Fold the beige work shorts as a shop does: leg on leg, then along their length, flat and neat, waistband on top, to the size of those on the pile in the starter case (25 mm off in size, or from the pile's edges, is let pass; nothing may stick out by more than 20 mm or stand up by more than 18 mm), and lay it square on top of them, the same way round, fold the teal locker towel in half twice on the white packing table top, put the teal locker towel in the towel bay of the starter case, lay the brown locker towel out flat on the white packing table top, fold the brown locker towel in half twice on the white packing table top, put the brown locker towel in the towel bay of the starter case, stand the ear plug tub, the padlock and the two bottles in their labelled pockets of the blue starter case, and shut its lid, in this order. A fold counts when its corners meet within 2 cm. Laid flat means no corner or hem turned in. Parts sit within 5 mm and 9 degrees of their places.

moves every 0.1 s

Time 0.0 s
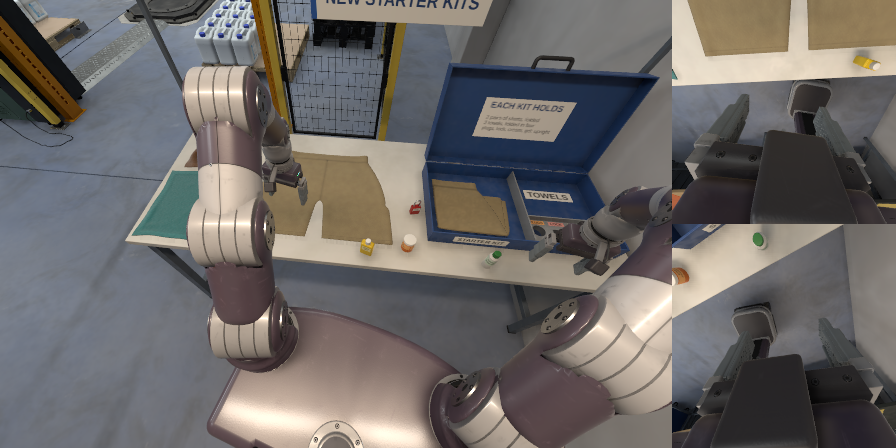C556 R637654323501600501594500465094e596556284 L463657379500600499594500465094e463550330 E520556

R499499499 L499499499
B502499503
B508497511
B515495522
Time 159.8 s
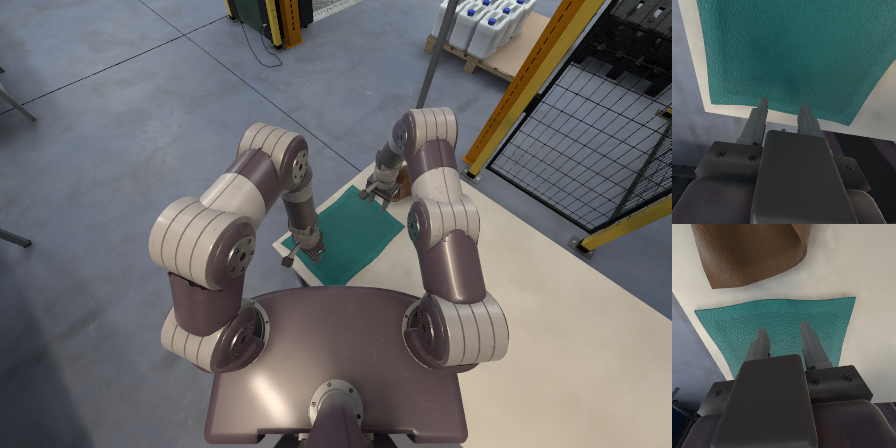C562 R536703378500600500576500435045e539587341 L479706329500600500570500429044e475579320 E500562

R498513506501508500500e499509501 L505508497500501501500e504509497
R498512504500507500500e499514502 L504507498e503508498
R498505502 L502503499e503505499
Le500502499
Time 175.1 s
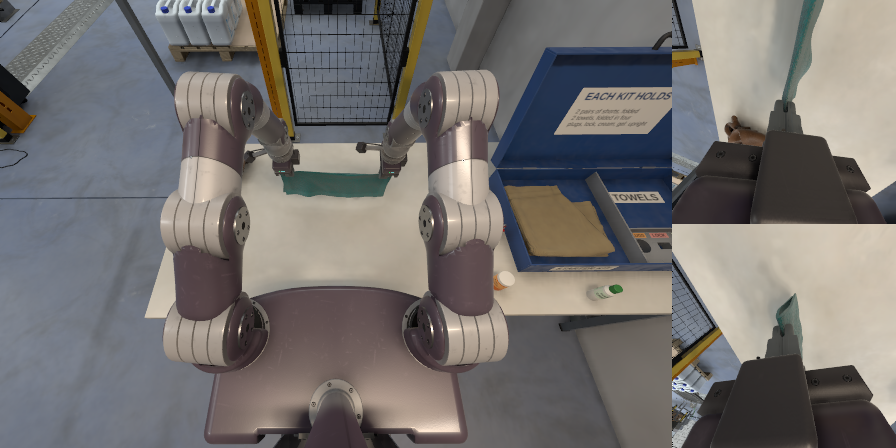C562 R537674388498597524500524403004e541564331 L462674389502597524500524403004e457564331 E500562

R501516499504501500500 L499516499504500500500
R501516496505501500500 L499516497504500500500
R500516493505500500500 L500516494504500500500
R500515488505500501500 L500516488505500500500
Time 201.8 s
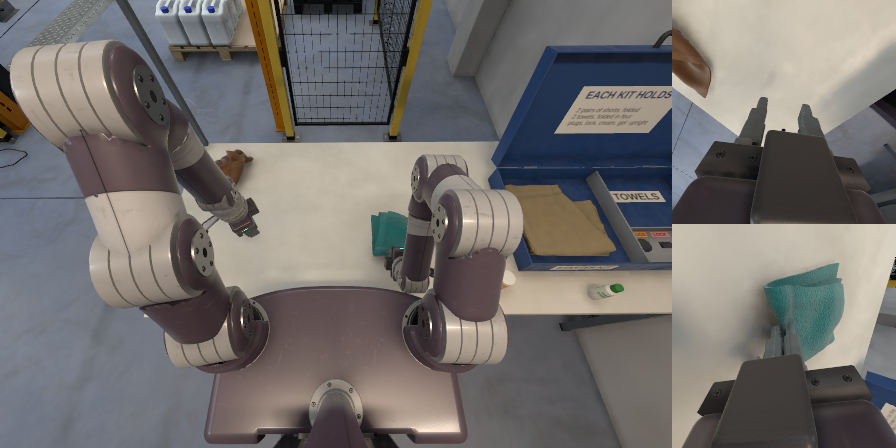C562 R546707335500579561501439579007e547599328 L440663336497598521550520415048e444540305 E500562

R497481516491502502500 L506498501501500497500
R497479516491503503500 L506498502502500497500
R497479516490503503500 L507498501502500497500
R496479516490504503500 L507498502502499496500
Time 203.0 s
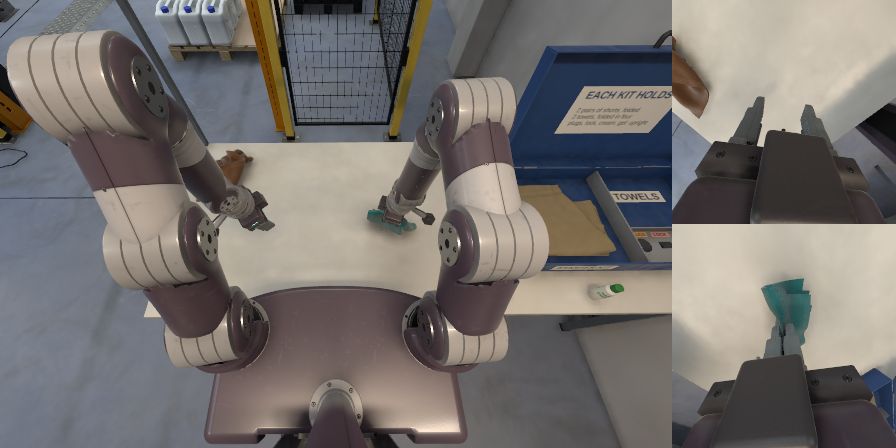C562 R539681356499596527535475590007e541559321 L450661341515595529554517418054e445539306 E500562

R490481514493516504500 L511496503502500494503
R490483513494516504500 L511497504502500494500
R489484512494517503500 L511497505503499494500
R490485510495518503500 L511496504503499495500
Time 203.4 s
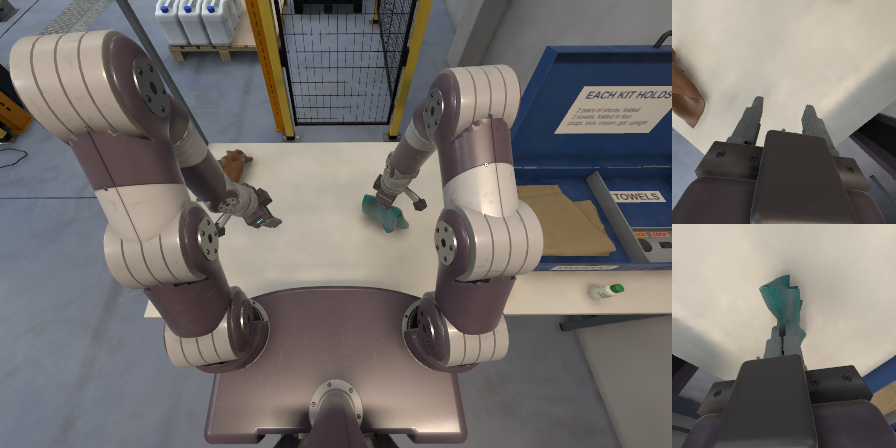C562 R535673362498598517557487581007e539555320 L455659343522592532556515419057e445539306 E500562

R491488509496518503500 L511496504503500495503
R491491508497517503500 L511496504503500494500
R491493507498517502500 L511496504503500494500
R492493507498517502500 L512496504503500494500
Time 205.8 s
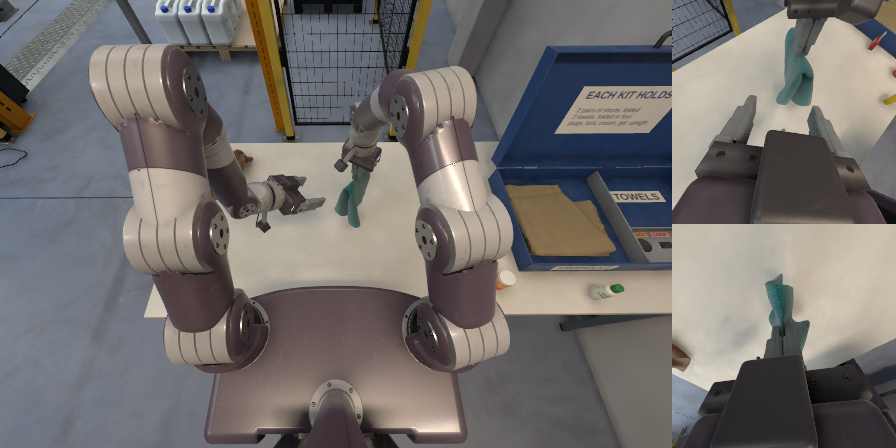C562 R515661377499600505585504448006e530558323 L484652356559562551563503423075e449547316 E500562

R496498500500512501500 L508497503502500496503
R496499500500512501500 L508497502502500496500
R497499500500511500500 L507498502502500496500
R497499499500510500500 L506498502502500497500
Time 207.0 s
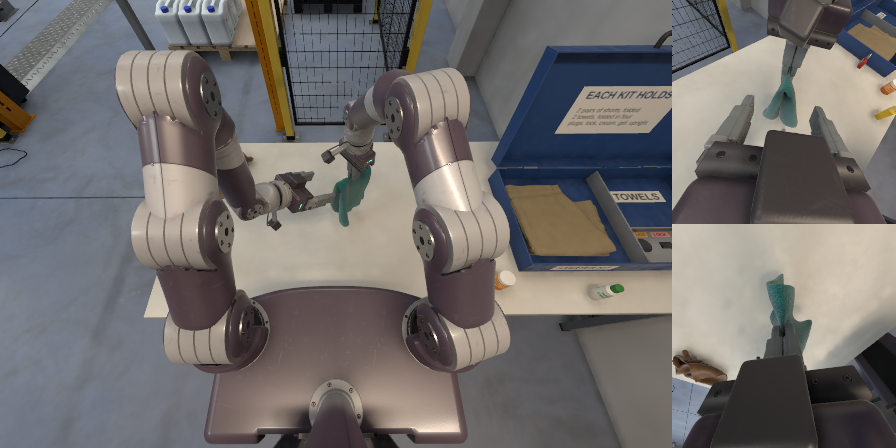C562 R512661377499600505564505423006e528559323 L490650359565553554564500423081e451550320 E500562

hold
hold
hold
hold
hold
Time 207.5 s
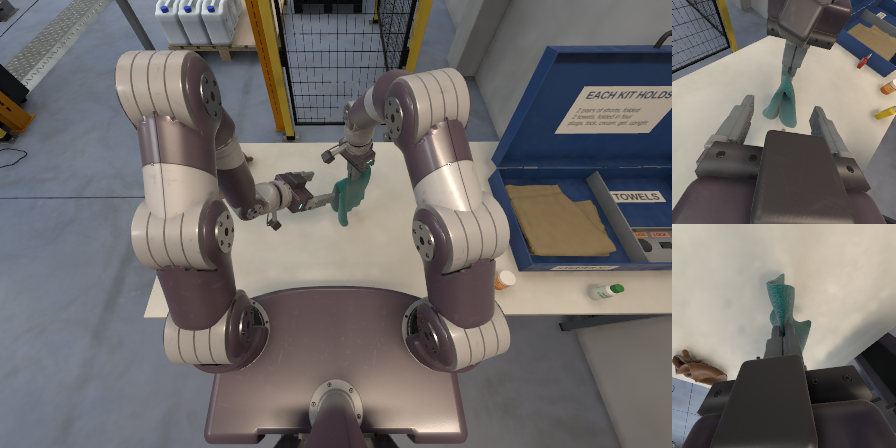C562 R512661377499600505564505423006e528559323 L490650359565553554564500423081e451550320 E500562

L504502501
L507505503
L509507505
L511509506
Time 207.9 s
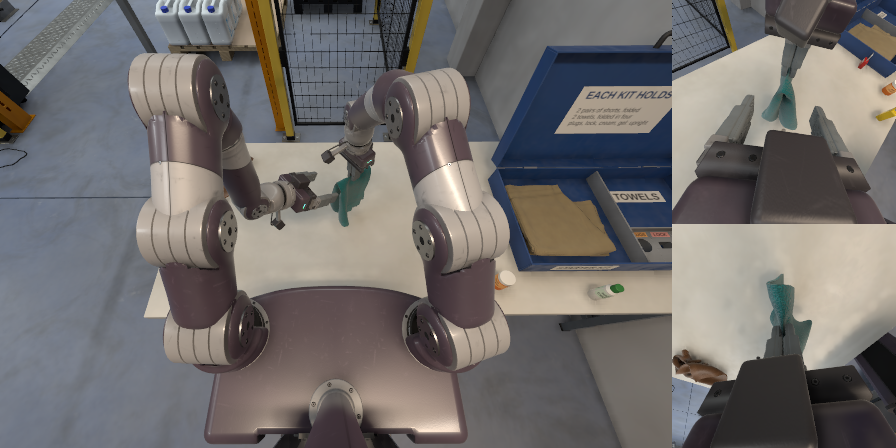C562 R512661377499600505564505423006e528559323 L492652360565553554564500423081e454553322 E500562

L512510507
L513510508500499500497
L513511508500499500497
L513512508500500500497
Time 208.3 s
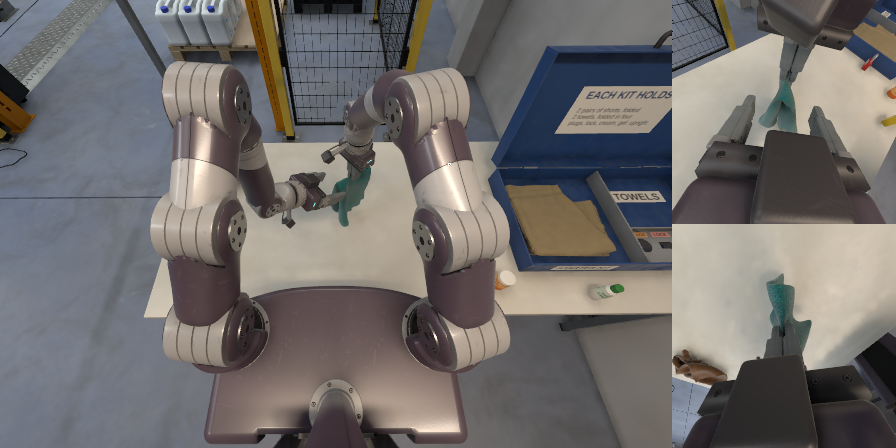C562 R512661377499600505564505423006e528559323 L497657364565553554564500423078e459558326 E500562

L513511509
L513511509501500500497
L511509508
L510508507
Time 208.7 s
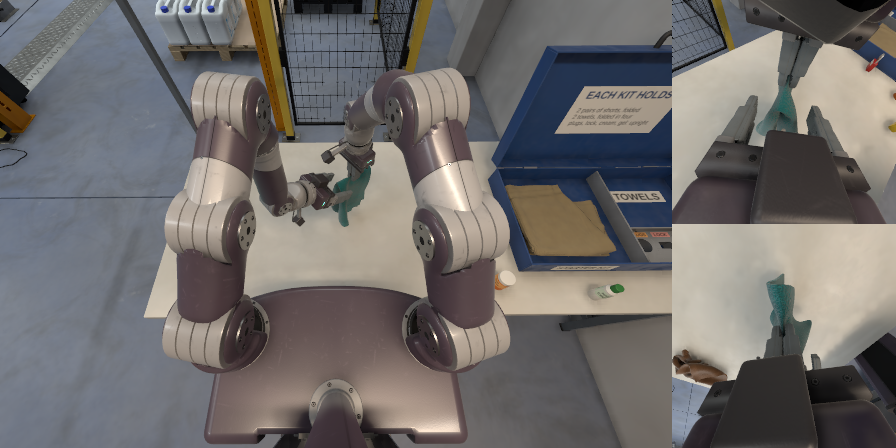C562 R512661377499600505564505423006e528559323 L503663369565553554564500423072e463563329 E500562

L509507506
L507505505
L504502502
L501500500500500500497
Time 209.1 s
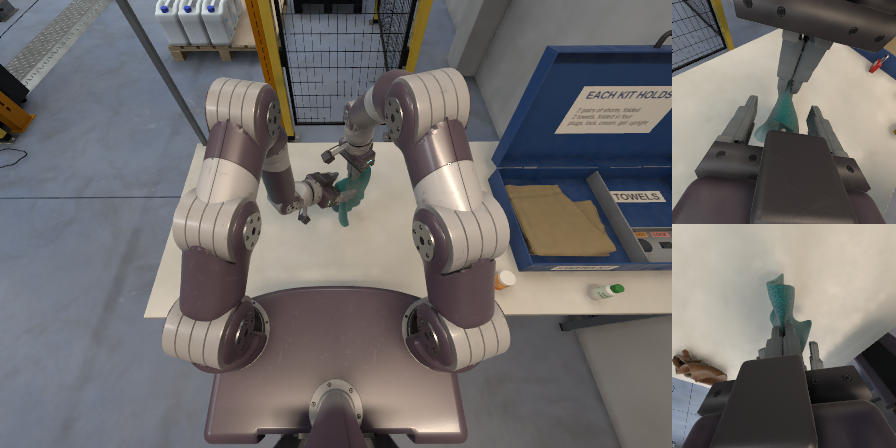C562 R512661377499600505564505423006e528559323 L506666371565553554564501423072e466566330 E500562

L500499499500500500497
L500499499500500500480
hold
L500499499500500500482
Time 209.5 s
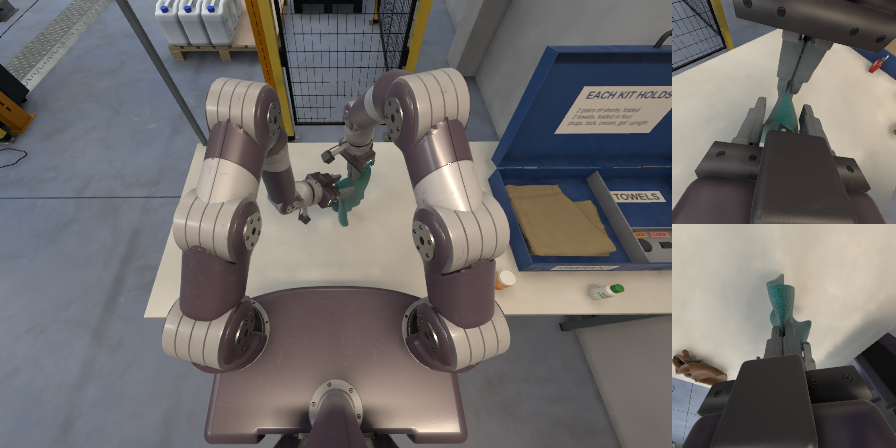C562 R512661377499600505564505423006e528559323 L506666371565553554564500423049e466566330 E500562

hold
hold
hold
L500499499500500500490
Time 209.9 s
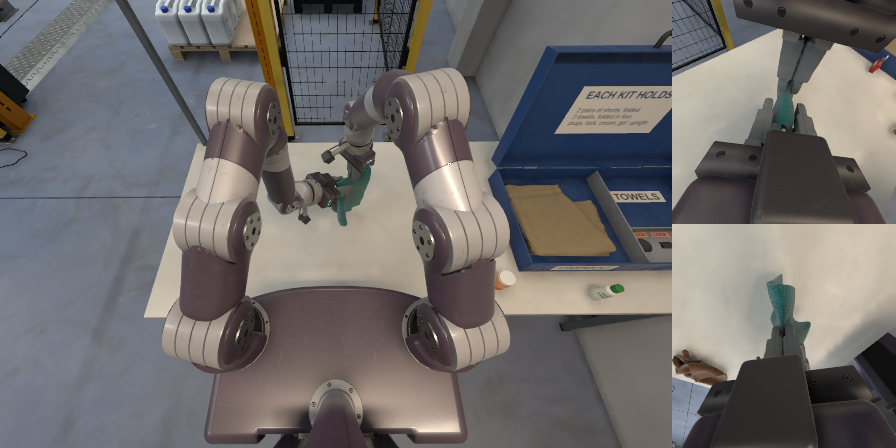C562 R512661377499600505564505423006e528559323 L506666371565553554564500423031e466566330 E500562

L500499499500500500490
L500499499500500500494
hold
L500499499500500500492
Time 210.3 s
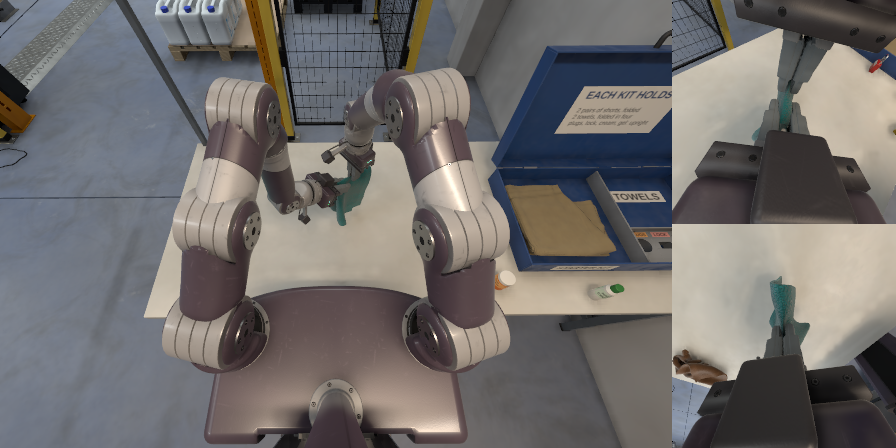C562 R512661377499600505564505423006e528559323 L506666371565553554564500423017e466566330 E500562

L500499499500500500492
L500499499500500500494
L500499499500500500494
L500499499500500500495
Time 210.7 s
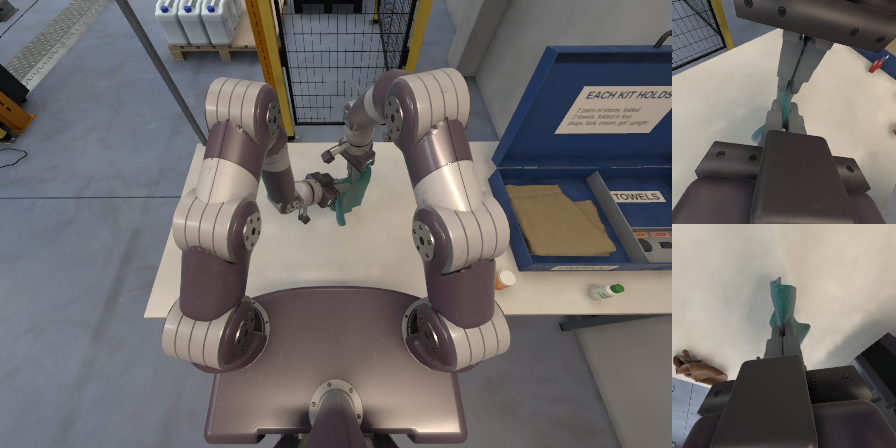C562 R512661377499600505564505423006e528559323 L506665371565553554564500423011e466566330 E500562

L500499499500500500495
L500499499500500500495
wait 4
R500499499500500500524
hold
hold
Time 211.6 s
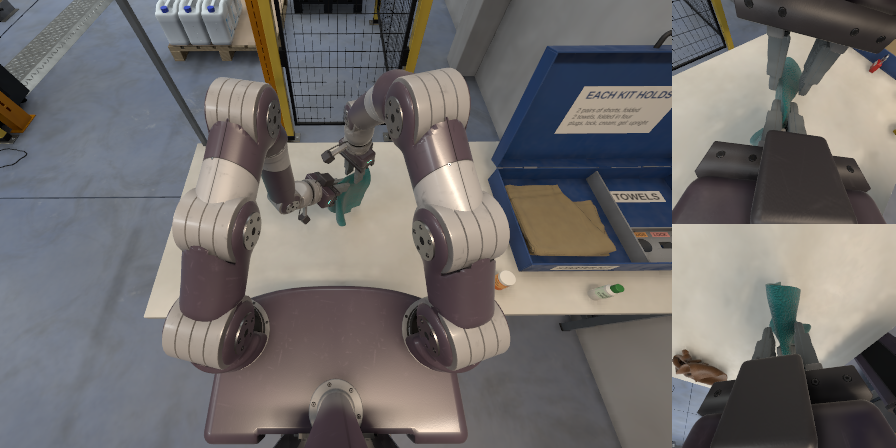C562 R512661377499600505564505423030e528559323 L506665371565553554564500423011e466566330 E500562

hold
R501495500 L500498499500501501500
R504488502 L498496499498502502500
R506483503 L497494498497503504500
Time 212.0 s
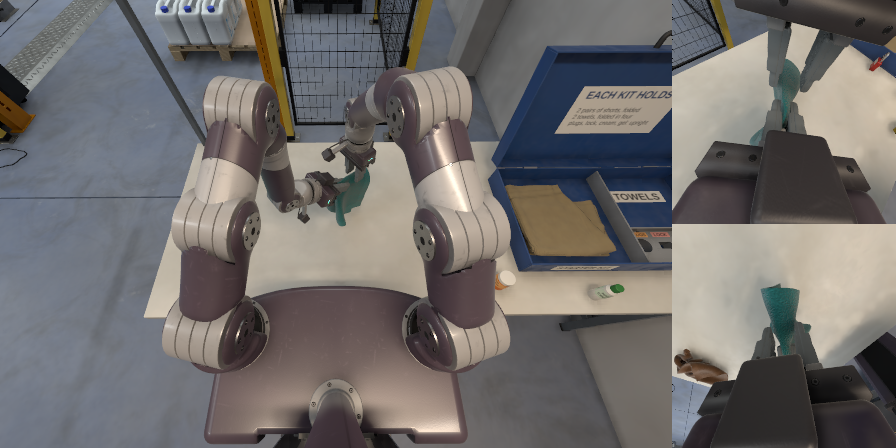C562 R513659378499600505564505423030e529558323 L506665371565555553563500422011e465564330 E500562

R508481504 L496493498496505506500
R510484503500500500511 L495492499495506507500
R512490502 L494491500496507507500
R515495500501500500503 L493491499497508508500
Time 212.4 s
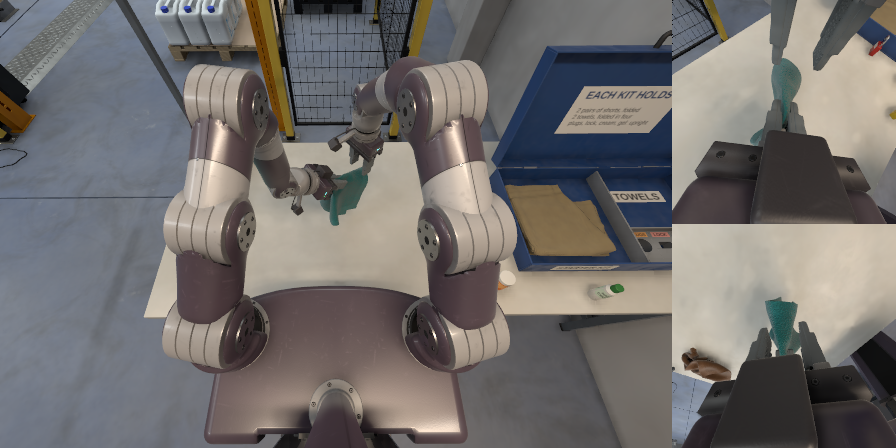C562 R517652380499600505564505423041e531555321 L503662371563564544556501417011e463558326 E500562

R517498499502500499500 L492489499499509509500
R520499498502501499503 L492488499500509509500
R521499497502500499500 L492488499500510509500
R524500497502500499500 L491489499499511509500
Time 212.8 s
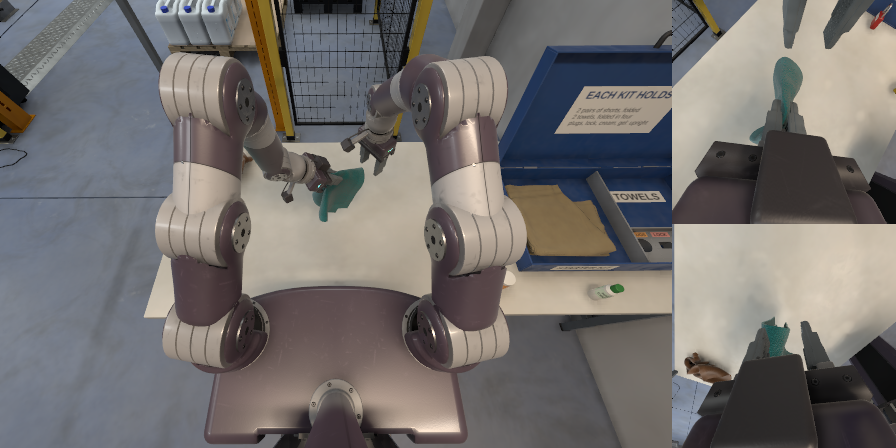C562 R526652379499600508564507423047e536553320 L500657371559573535544507411011e460552322 E500562

R526500496502500499500 L490488500500511510500
R528500495503500499505 L490488500500511510500
R529501494 L491488499500510509500
R530502493502500499503 L490488499500510509500
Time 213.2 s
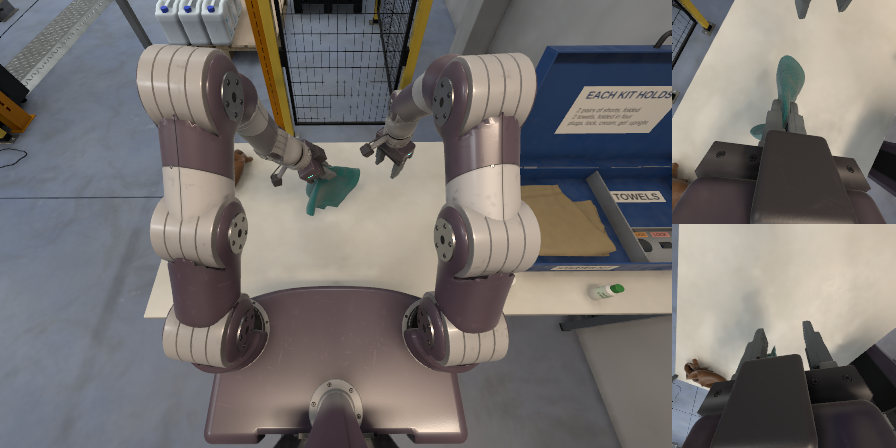C562 R538653378500599512564509424052e541550318 L495652372553581526529511405010e459548318 E500562

R531502492502500499500 L490488500500510509500
R530502491502500499500 L490489500499510509500
R530503490502500499500 L490489499499509509500
R529503489502500499504 L490490499500509508500
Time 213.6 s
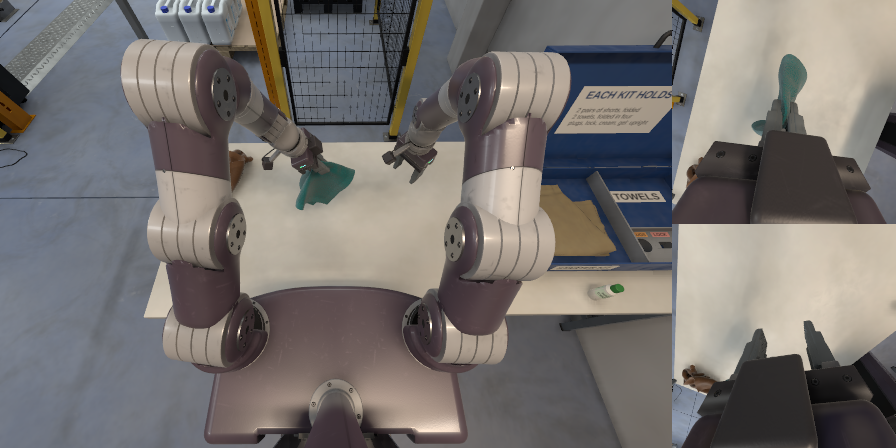C562 R551654374501599515564511424055e548549316 L491648372545587518513513402010e458545315 E500562

R528503489 L491491499500508507500
R525503490501501499500 L492491499500507506500
R522503490501501499500 L493492500500506505500
R515502492501500499500 L495495499500505504500
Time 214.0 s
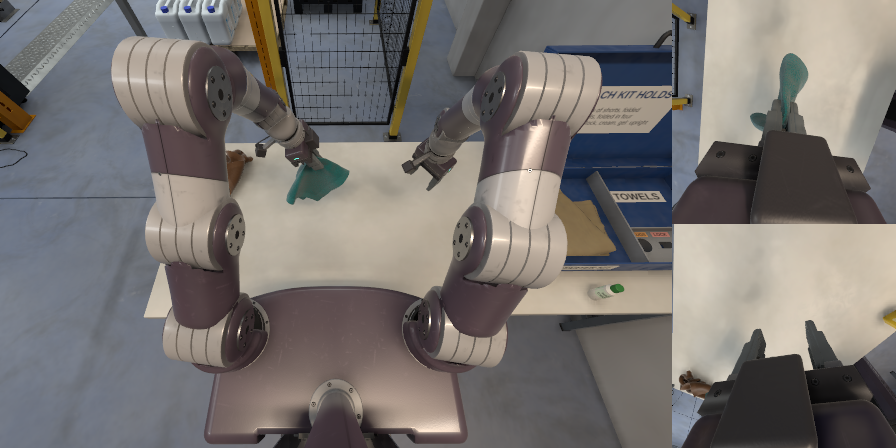C562 R563656370502599517564512424059e554548314 L487644373539591514502514401010e457544313 E500562

hold
R501499499
hold
hold
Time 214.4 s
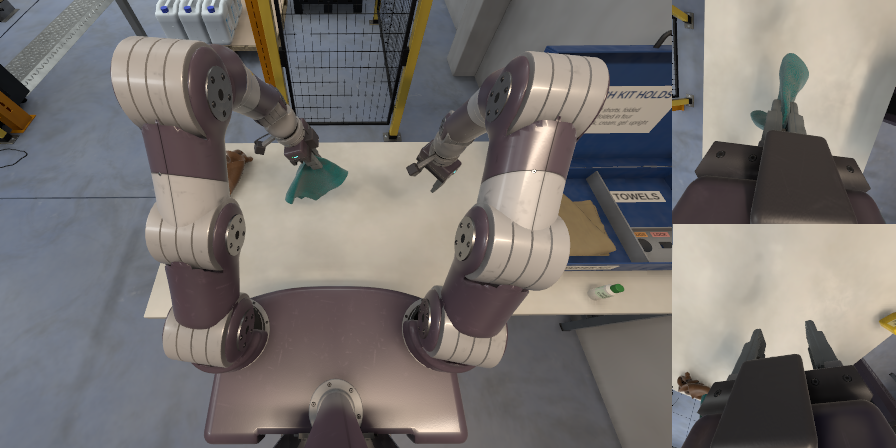C562 R564656370502598517564512424059e555548314 L487644372537592513500514401010e458544313 E500562

hold
hold
R499498498
hold
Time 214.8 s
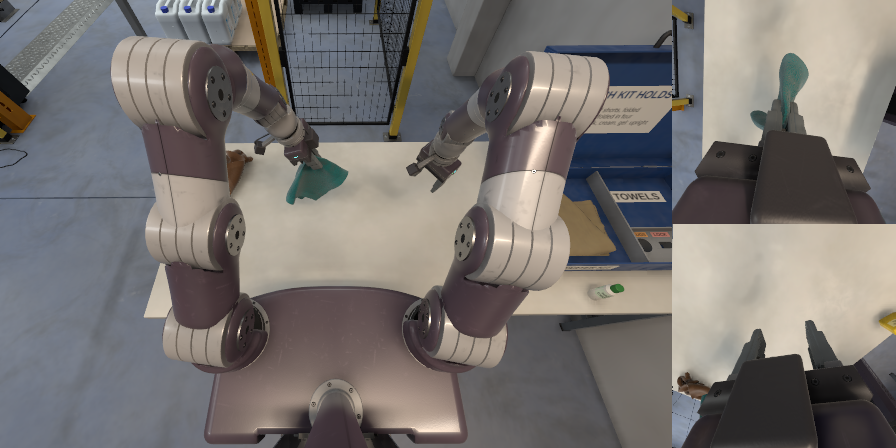C562 R564656369503598517564512424059e554548313 L487644372538592513500514401010e458544313 E500562

R499499499
hold
hold
R498499499503498499500
R497499500507496498500 L499499499499501499500
